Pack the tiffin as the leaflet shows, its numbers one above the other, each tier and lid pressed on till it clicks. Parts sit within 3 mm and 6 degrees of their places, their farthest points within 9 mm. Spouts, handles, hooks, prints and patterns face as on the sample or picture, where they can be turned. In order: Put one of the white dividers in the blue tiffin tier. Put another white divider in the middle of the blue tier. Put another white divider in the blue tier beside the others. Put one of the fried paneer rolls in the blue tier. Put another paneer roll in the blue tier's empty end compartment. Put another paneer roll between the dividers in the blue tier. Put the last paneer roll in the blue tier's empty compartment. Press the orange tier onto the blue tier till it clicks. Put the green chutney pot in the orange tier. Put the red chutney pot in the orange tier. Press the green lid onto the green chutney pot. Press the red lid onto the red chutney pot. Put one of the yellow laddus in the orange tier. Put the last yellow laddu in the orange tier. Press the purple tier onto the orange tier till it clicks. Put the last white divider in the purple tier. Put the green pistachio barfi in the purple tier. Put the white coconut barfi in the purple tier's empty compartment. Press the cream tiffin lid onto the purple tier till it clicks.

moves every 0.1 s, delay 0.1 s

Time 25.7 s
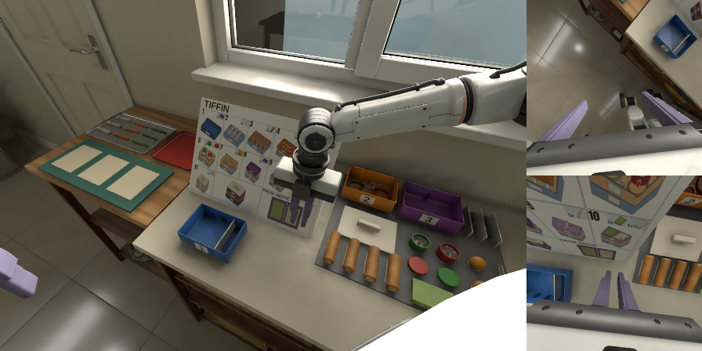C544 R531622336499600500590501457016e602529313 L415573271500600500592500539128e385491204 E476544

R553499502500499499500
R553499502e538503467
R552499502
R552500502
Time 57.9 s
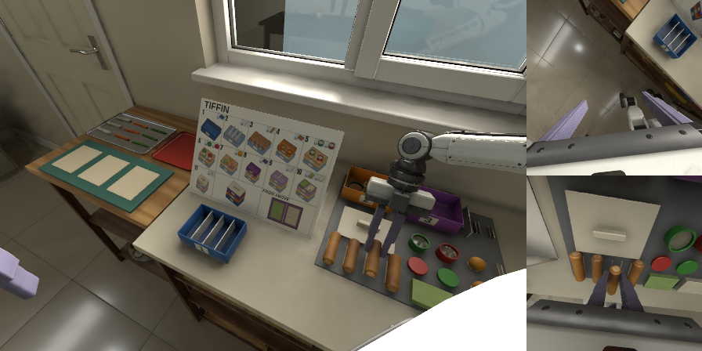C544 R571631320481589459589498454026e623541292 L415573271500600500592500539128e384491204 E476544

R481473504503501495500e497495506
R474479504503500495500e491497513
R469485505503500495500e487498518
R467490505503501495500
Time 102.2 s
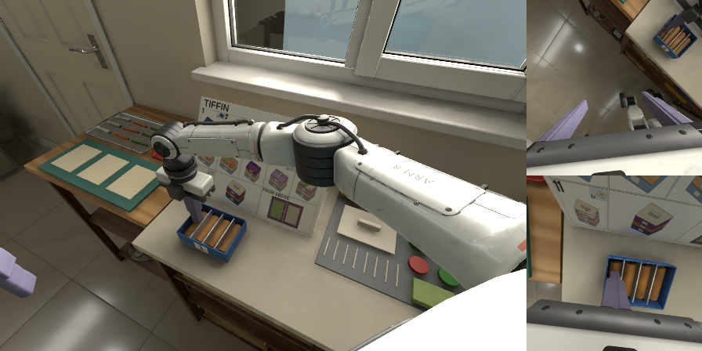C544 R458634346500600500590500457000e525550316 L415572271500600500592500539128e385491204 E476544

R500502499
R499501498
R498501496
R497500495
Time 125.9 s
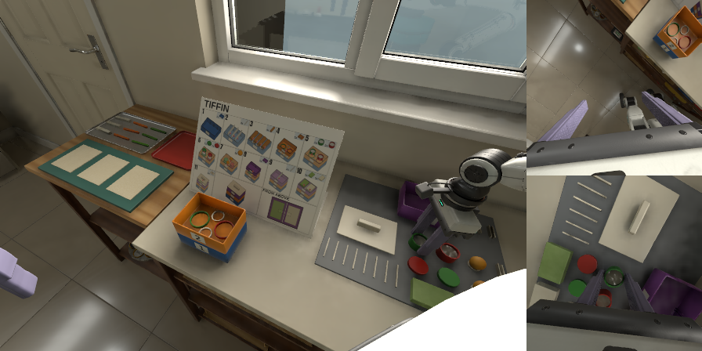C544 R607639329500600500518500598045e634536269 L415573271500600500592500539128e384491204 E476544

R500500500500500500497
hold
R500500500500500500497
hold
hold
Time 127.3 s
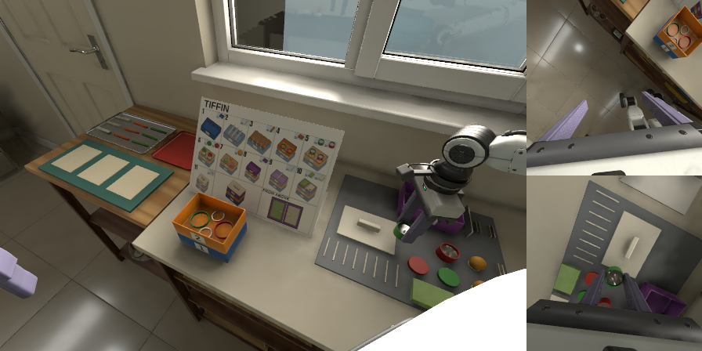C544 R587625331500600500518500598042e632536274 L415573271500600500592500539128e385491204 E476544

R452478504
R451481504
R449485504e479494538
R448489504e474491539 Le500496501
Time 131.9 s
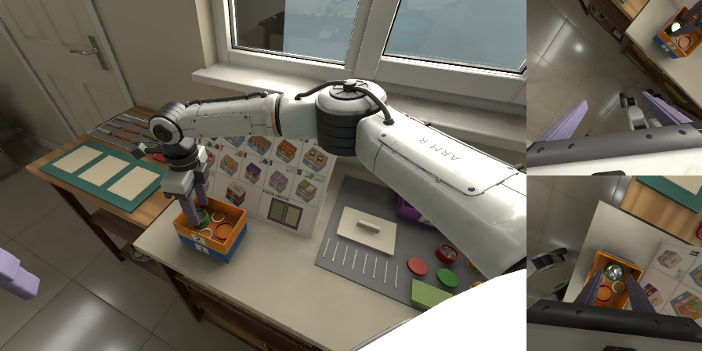C544 R463620343500600500518500598053e534539321 L415574271500600500592500539128e384491204 E476544

R546484494500497500504
R553493494e554489507
R554498494499498499500 Le501501500
R554501493499497499500
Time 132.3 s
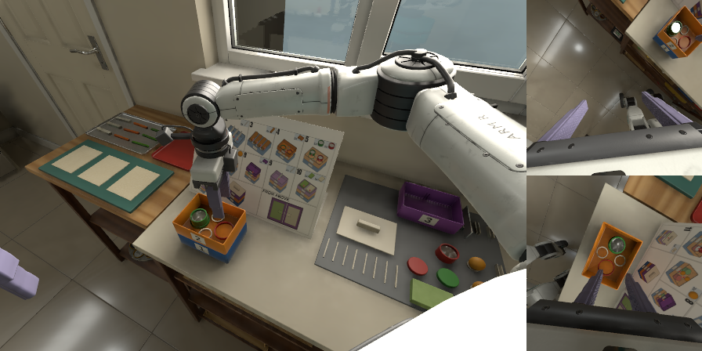C544 R484610340499600501514499599057e560529326 L415572271500600500592500540128e384490204 E476544

R554502494499497499500
R555504493499498499500
R554502494499498500500
R553501493499497499500
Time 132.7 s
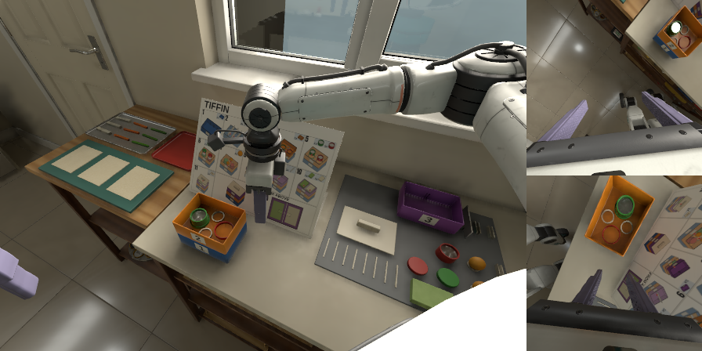C544 R508612337499600501510499599057e585531321 L415573271500600500592500539128e384491204 E476544

R553501493500497499500
R553502494500498499500
R554502494499498499500
R554502493499498499500
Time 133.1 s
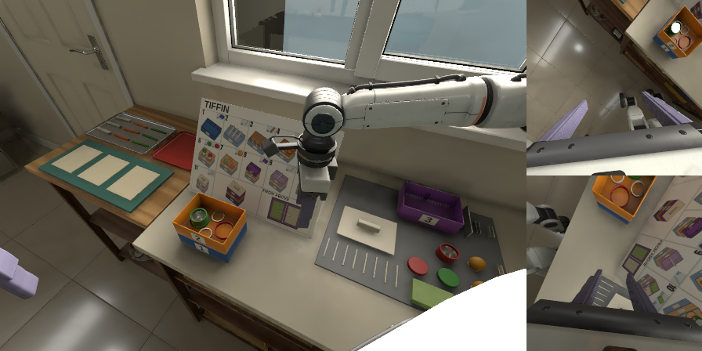C544 R532613334499600501507499600057e606532310 L415573271500600500592500539128e384491204 E476544

R553502493500497500500
R553502494
R554501494500498499500
R554501494499497499500
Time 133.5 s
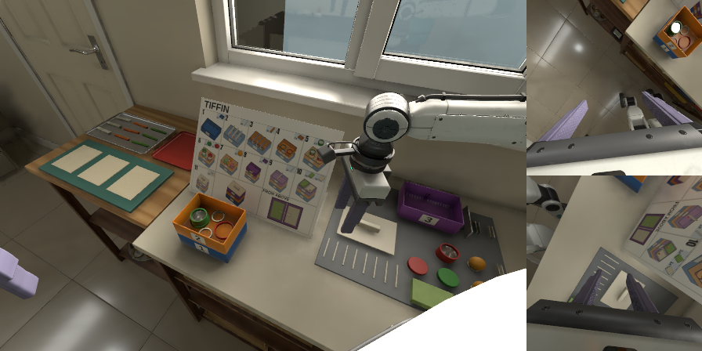C544 R553613331499600501503499600057e620534296 L415573271500600500592500539128e384491204 E476544

R553502494
R553503494500498499500
R553505494501497499500e516507456
R553508494500497499500e513507459
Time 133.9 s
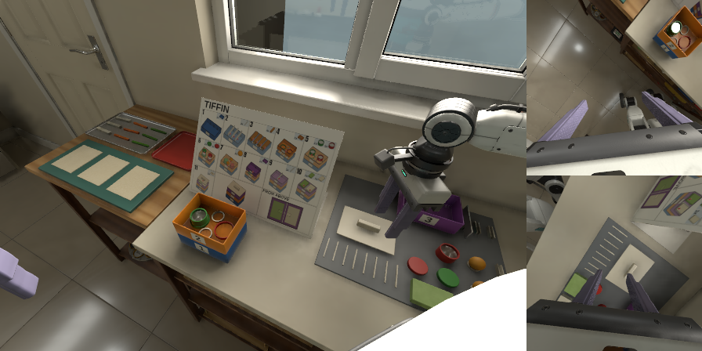C544 R580614327499600500499500600057e633537271 L415573271500600500592500539128e384491204 E476544

R552511494e509504465
R551514494500498499500e506502469
R550516494500497499500e504504473
R549518494500497500500
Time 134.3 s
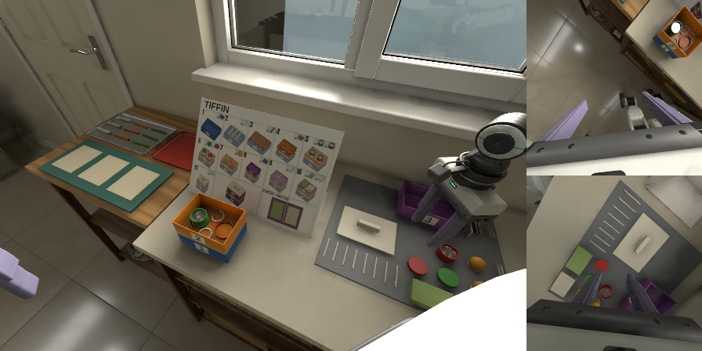C544 R603620324500600500495500600057e636539256 L415573271500600500592500539128e384491204 E476544

R546519495500498500500
R533520497
R518520498501499499500
R507512499
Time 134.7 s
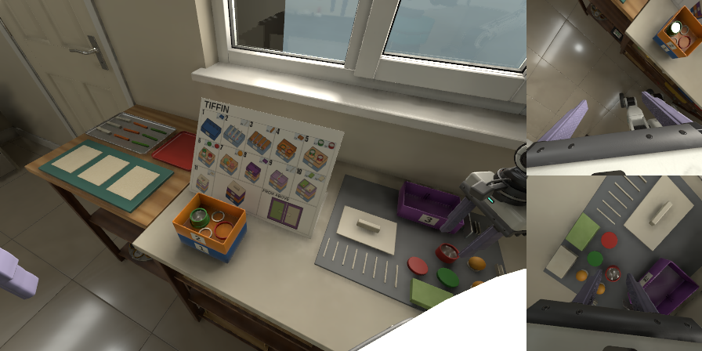C544 R620627322499600500493500600057e636539252 L415573271500600500592500539128e384491204 E476544

hold
hold
hold
R499507501
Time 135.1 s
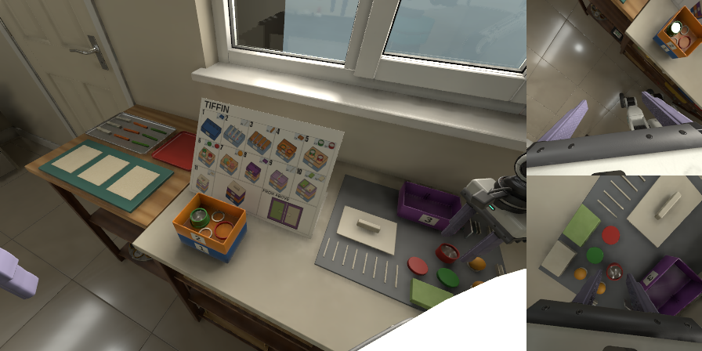C544 R621631322500600501492499600057e637539252 L415573271500600500592500539128e384491204 E476544

R499515501499500500500
R500517501
R500515500e499503506
R500512500e499505504
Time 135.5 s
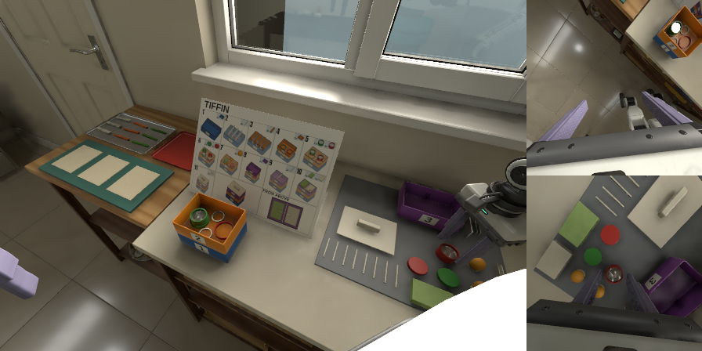C544 R621636322500600500492500600057e636538255 L415573271500600500592500539128e384491204 E476544

R499509500e500500503
R500505500e500499501
hold
hold
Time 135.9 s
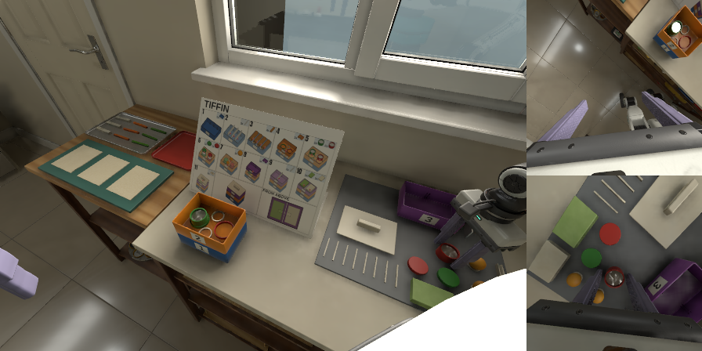C544 R621640322500600500492500600057e636539256 L415573271500600500592500539128e384491204 E476544

R500500500500500499497
R500500500
R500500500500500500500
hold
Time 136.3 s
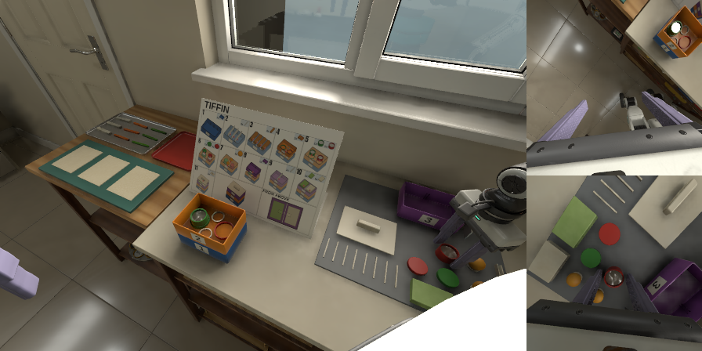C544 R621640322501600500492500600057e636540256 L415573271500600500592500539128e384491204 E476544

R500500500500500500497
hold
R500500500500500500497
hold
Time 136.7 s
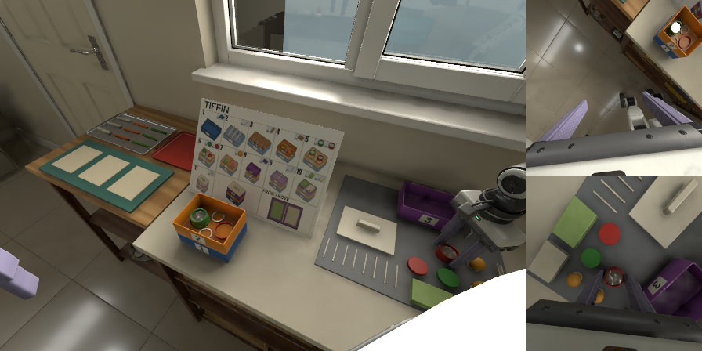C544 R621640322500600500492500600048e636540256 L415573271500600500592500539128e384491204 E476544

R500500500500500500497
hold
R500500500500500500497
hold
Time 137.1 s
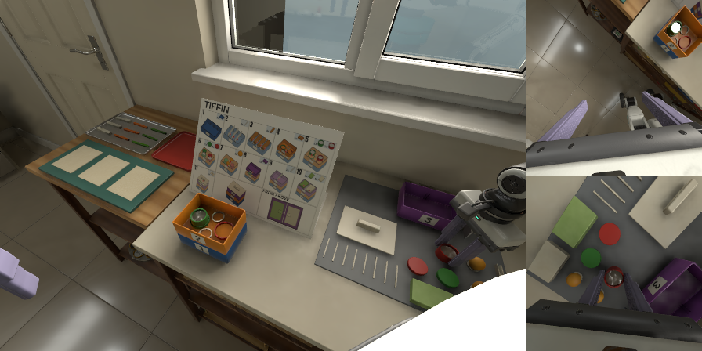C544 R621640322500600500492500600045e636540256 L415573271500600500592500539128e384491204 E476544

R500500500500500500497
hold
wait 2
R500496500
R498492500
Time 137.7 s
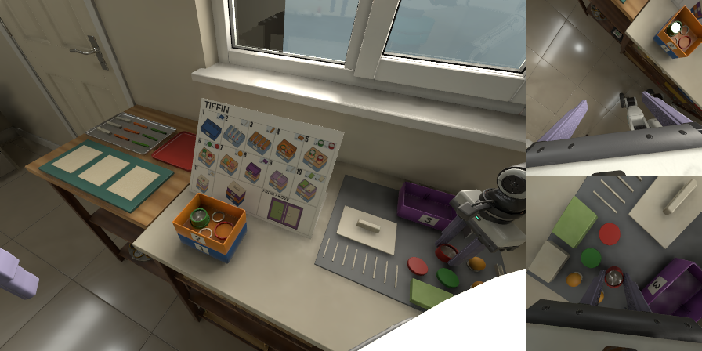C544 R621639322500600500492500600042e636539256 L415573271500600500592500539128e384491204 E476544

R488489501
R476487502
R463486503
R454485504
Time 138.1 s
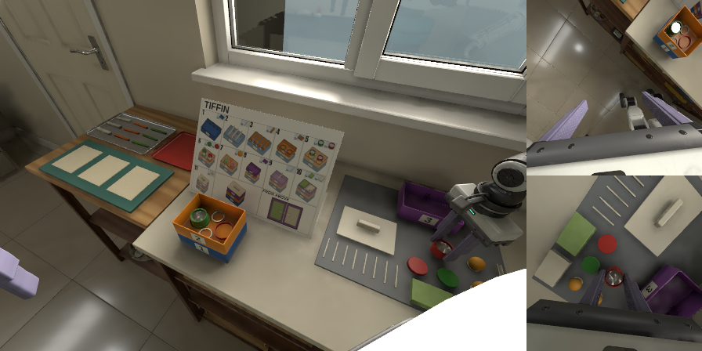C544 R614635323501600500492500600042e636539256 L415573271500600500592500539128e384491204 E476544

R451485504e496502521
R451486503
R450486503
R450487504
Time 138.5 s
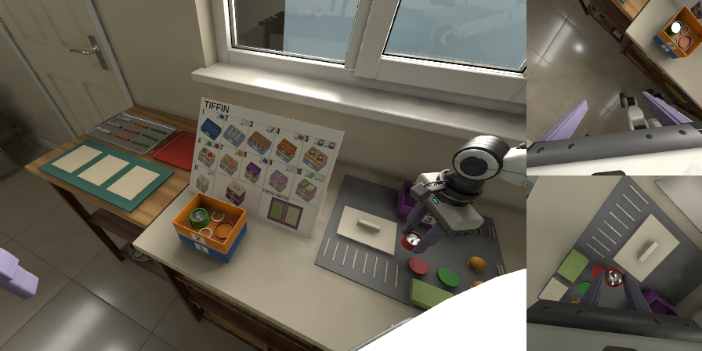C544 R589627325501600500492500600042e634538269 L415573271500600500592500539128e384491204 E476544

R450487504
R450487503
R450488504
R450488504
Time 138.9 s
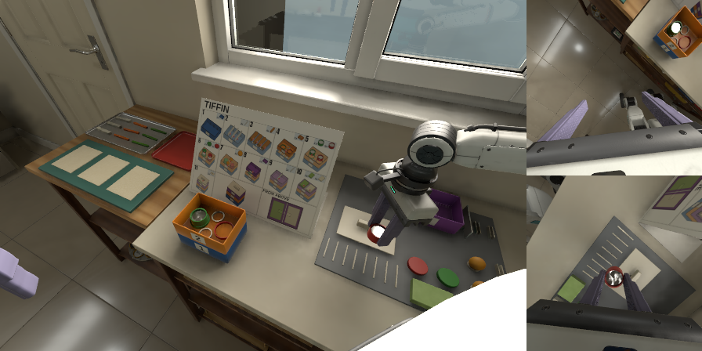C544 R567621327501600500492500600042e627536286 L415573271500600500592500539128e384491204 E476544

R450488504e472491539
R450488504e469488538
R450488504
R450488504
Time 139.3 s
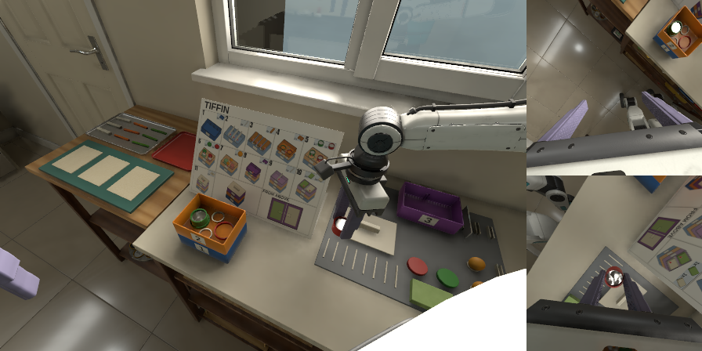C544 R544616329501600500492500600042e613532304 L415573271500600500592500539128e384491204 E476544

R450488504
R450488504
R450488504e456490524
R450489504e456489520
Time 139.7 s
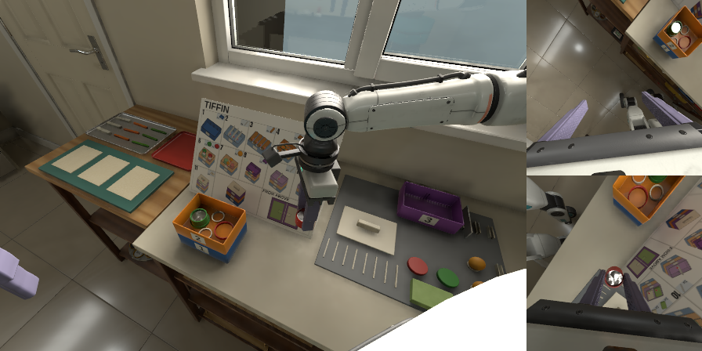C544 R522611331501600500492500600042e593528317 L415573271500600500592500539128e384491204 E476544

R450492504500500501500
R449495504
R449498504
R449502504
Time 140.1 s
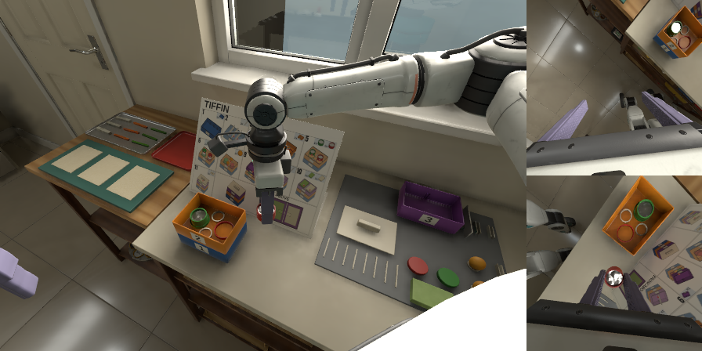C544 R502608333501600499492501600042e577526323 L415573271500600500592500539128e384491204 E476544

R450505504e451503504
R454507504e454505501
R467512503e468507499
R482516502
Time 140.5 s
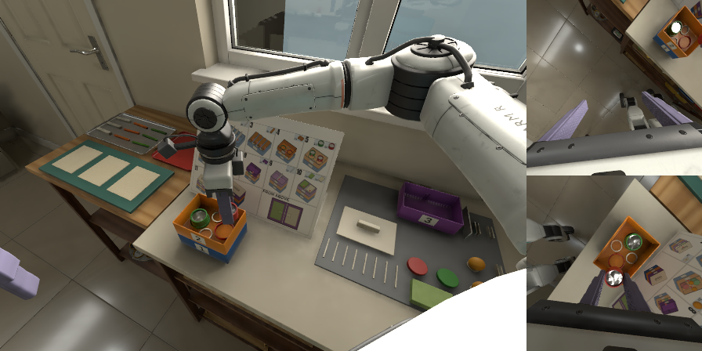C544 R481611334501600499492501600042e555529325 L415574271500600500592500539128e385491204 E476544

R494511502
hold
hold
hold
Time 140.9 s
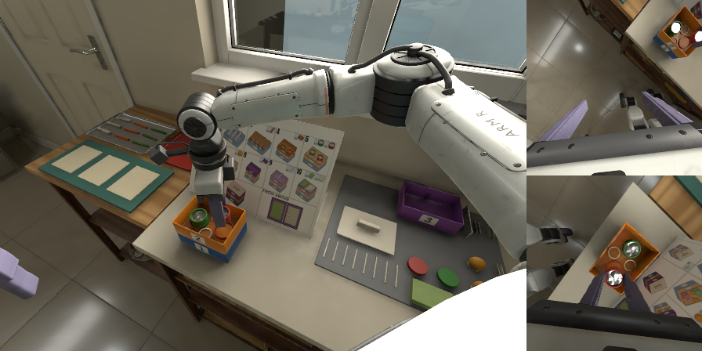C544 R478615335500600500492500600042e550531325 L415573271500600500592500539128e384491204 E476544

R500508500
R500515499
R501520499
R500520500
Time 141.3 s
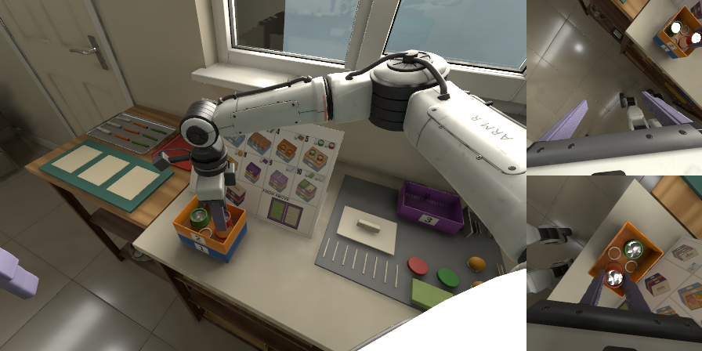C544 R478620335500600500492500600042e550534325 L415573271500600500592500539128e384491204 E476544

R500518500
R500515500
R500511500
R500507500500500500509
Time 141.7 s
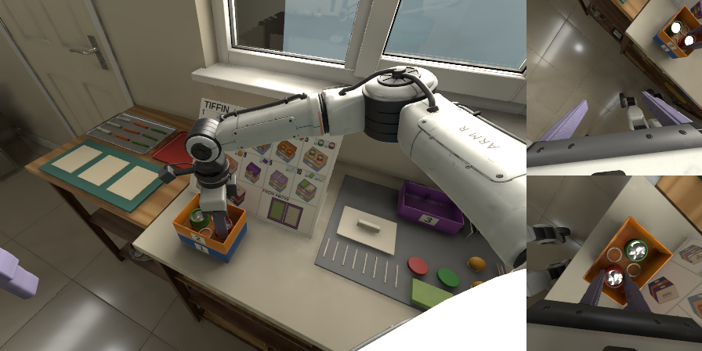C544 R478627335500600499492501600042e549537325 L415573271500600500592500539128e384491204 E476544

hold
R500502500
hold
hold
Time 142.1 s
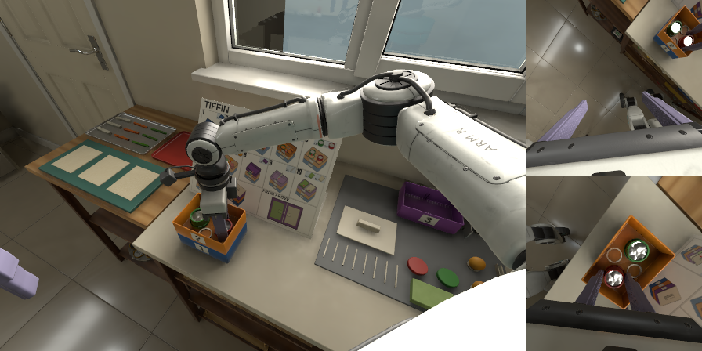C544 R478628335500600500492500600051e549538325 L415573271500600500592500539128e384491204 E476544

hold
R500490500
R501480500e504486501
R505470499
R510464498500499500500
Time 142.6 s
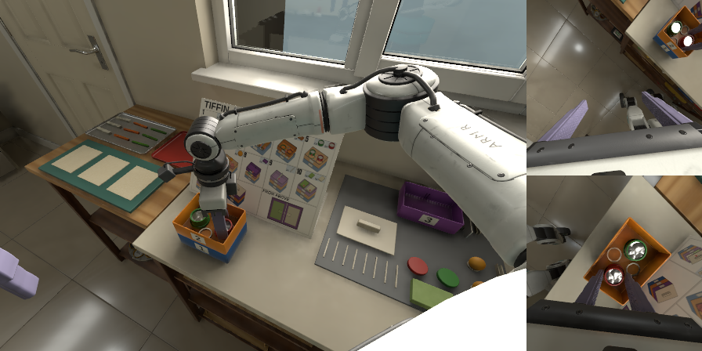C544 R478622335500600500492500600051e551534325 L415573271500600500592500539128e384491204 E476544

R522464496500498500500
R534470493500497500506
R544482492e545485497
R549492491499498500500
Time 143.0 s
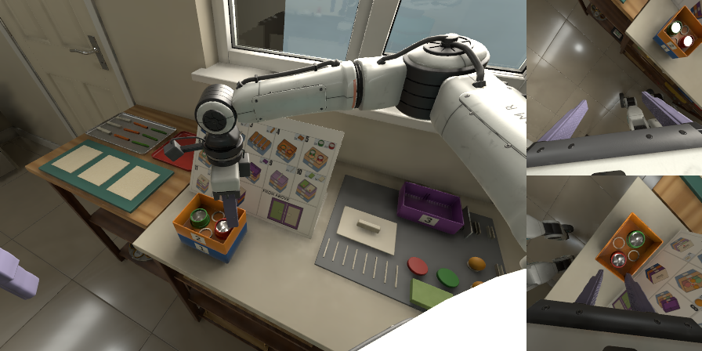C544 R488609333500600500489500599051e562528325 L415573271500600500592500539128e384491204 E476544

R550498490499497499500
R550501490500497499500
R551502490500498499500
R551502490499498499500
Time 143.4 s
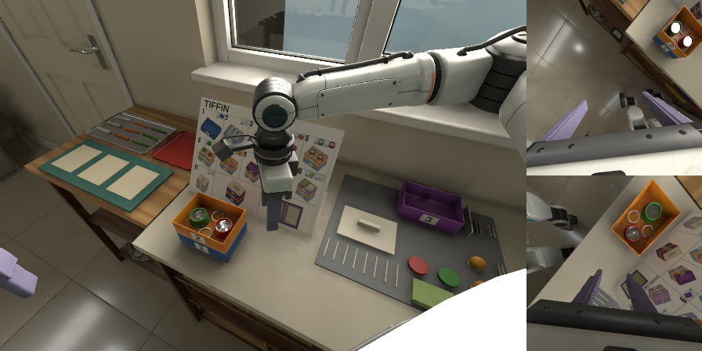C544 R512606328499600501485499599057e589526319 L415573271500600500592500539128e385491204 E476544

R551503490499497499500
R550503490e547503472
R550502490500498500500
R550502490500497499500
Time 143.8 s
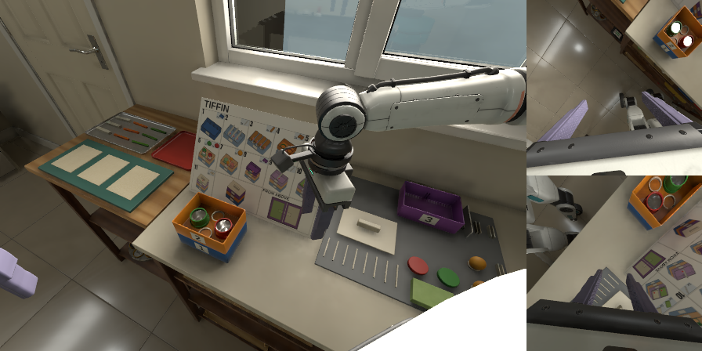C544 R535608323499600500482500598057e611529306 L415573271500600500592500539128e384491204 E476544

R551502490499497499500
R551502491500498499500
R551502490500498499500
R550502490500498499500
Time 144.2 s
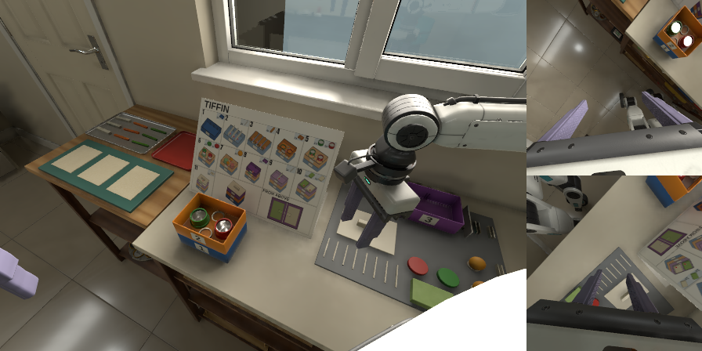C544 R555609319499600500478500598057e624533290 L415573271500600500592500539128e384491204 E476544

R550502491500498499500
R551502491500497499500
R551502490e512515445
R550502490500498499500e507514448
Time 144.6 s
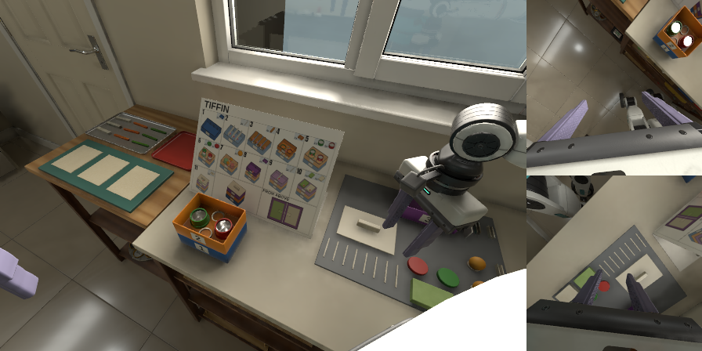C544 R580609313499600500474500597057e636542259 L415573271500600500592500539128e384491204 E476544

R550504490500497499500e502510454
R549507491499497499500e500507460
R545516491499497499500
R540526493500497499500
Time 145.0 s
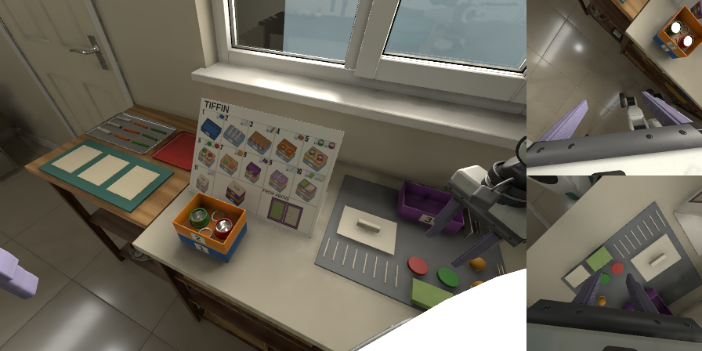C544 R602612309499600500471500596057e636545240 L415573271500600500592500539128e384491204 E476544

R528536495e498502485
R516542497501498500500e499502494
R507537500501498500500e500501502
R503527500500499499500e500503506
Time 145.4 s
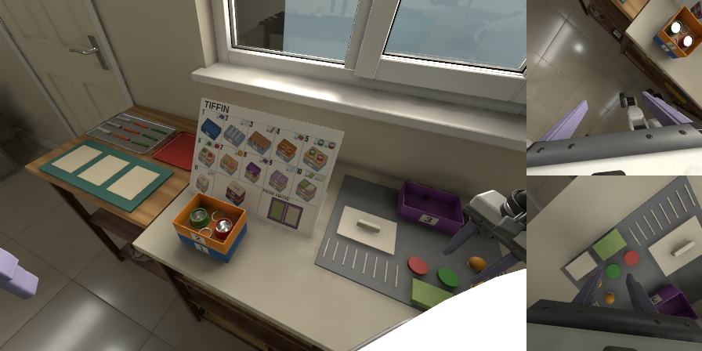C544 R613629306499600500467500594057e635545237 L415573271500600500592500539128e384491204 E476544

R500514500
hold
hold
hold
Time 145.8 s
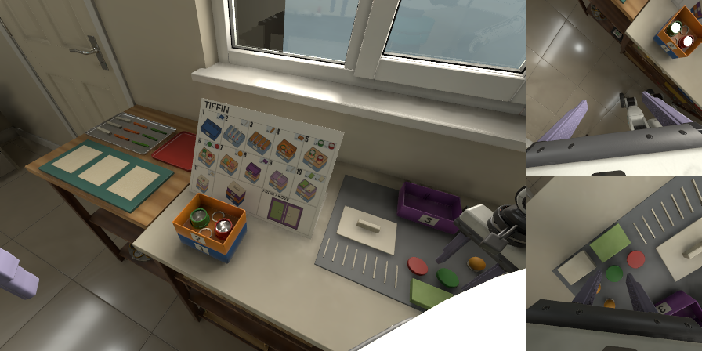C544 R613634307500600500467500594057e635546238 L415573271500600500592500539128e384491204 E476544

R501508501
R502516502
R502516501
R501513500
